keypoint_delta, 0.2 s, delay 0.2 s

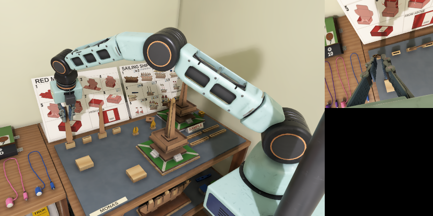R -352 493 778, -22 92 31, 81 0 58, 15. Base. Camera 674, 4 48 88, 100 -8 0

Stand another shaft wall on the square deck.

R559451500523501517523501498 B500500500
